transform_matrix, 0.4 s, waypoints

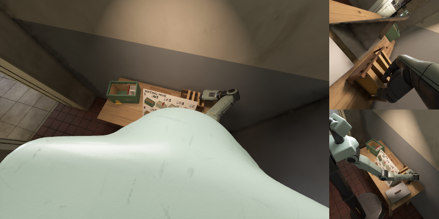R 631 -205 126, 37 -1 -93, 3 100 0, 17, tips 20 31 148, 20 81 150, 8 53 90, -13 49 80. Base. Camera 88 15 966, 39 10 -91, 25 -97 0
matrix: -0.928 0.033 0.372 0.631 0.031 0.999 -0.010 -0.205 -0.372 0.002 -0.928 0.126; gripper: 0.017; thumb: 0.020 0.031 0.148; index: 0.020 0.081 0.150; middle: 0.008 0.053 0.090; ring: -0.013 0.049 0.080
base: 0.000 0.000 0.000

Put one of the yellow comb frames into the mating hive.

matrix: -0.924 0.043 0.380 0.630 0.039 0.999 -0.020 -0.205 -0.380 -0.003 -0.925 0.116; gripper: 0.008; thumb: 0.020 0.037 0.149; index: 0.020 0.076 0.150; middle: 0.008 0.053 0.089; ring: -0.014 0.048 0.080
